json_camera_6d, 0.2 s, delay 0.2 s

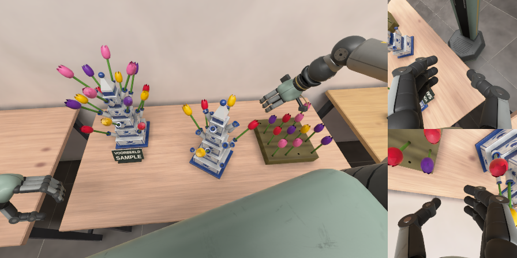R 335 -112 741, -30 33 89, -85 34 -41, 44, tips 0 -31 145, 23 30 146, 0 30 147, -23 30 147. L -413 216 482, 62 55 56, -60 79 -13, 55, tips 0 37 145, 23 -36 147, 0 -36 147, -23 -36 147. Base. Head -19 55. Camera 829, 0 -57 -82
{"right": {"position": [0.335, -0.112, 0.741], "rotation": [0.439, 0.881, -0.179, -0.846, 0.338, -0.412], "gripper": 0.044, "thumb": [0.000, -0.031, 0.145], "index": [0.023, 0.030, 0.146], "middle": [0.000, 0.030, 0.147], "ring": [-0.023, 0.030, 0.147]}, "left": {"position": [-0.413, 0.216, 0.482], "rotation": [0.511, 0.253, -0.821, -0.596, 0.793, -0.127], "gripper": 0.055, "thumb": [0.000, 0.037, 0.145], "index": [0.023, -0.036, 0.147], "middle": [0.000, -0.036, 0.147], "ring": [-0.023, -0.036, 0.147]}, "base": [0.000, 0.000, 0.000], "head": [-0.330, 0.967]}

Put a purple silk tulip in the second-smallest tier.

{"right": {"position": [0.391, -0.067, 0.791], "rotation": [0.380, 0.915, -0.139, -0.907, 0.339, -0.248], "gripper": 0.044, "thumb": [0.000, -0.031, 0.145], "index": [0.023, 0.030, 0.146], "middle": [0.000, 0.030, 0.147], "ring": [-0.023, 0.030, 0.147]}, "left": {"position": [-0.413, 0.216, 0.482], "rotation": [0.511, 0.253, -0.821, -0.597, 0.792, -0.127], "gripper": 0.055, "thumb": [0.000, 0.038, 0.145], "index": [0.023, -0.036, 0.147], "middle": [0.000, -0.036, 0.147], "ring": [-0.023, -0.035, 0.147]}, "base": [0.000, 0.000, 0.000], "head": [-0.330, 0.967]}
